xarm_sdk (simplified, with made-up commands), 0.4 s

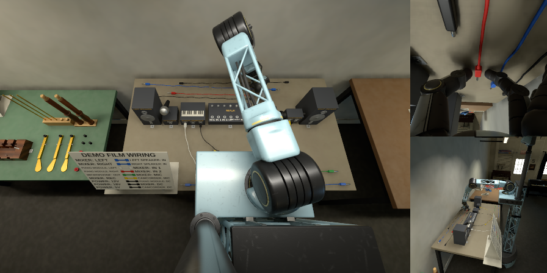R 739 -208 23, -1 -50 -86, 100 -2 0, 24, tips 0 -25 175, 30 125 157, 0 23 178, -30 125 157. Base. Head 0 69. Camera -5 204 1113, 36 0 -93, 0 -100 0
arm.set_servo_cartesian([739.1, -208.3, 23.5, -179.7, 30.3, 89.1])
arm.set_gripper_position(134)
arm.move_thumb(0.0, -24.8, 175.2)
arm.move_index(30.3, 124.6, 156.9)
arm.move_middle(0.0, 22.6, 177.9)
arm.move_ring(-30.3, 124.7, 157.1)
base.move(0.0, 0.0, 0.0)
head.move(0.0, 68.8)

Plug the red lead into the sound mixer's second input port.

arm.set_servo_cartesian([739.3, -208.1, 18.8, -180.3, 30.1, 88.8])
arm.set_gripper_position(11)
arm.move_thumb(0.0, -19.5, 175.7)
arm.move_index(30.3, 124.7, 156.8)
arm.move_middle(0.0, 14.5, 177.9)
arm.move_ring(-30.3, 124.7, 157.2)
base.move(0.3, 0.0, 0.0)
head.move(0.0, 68.6)
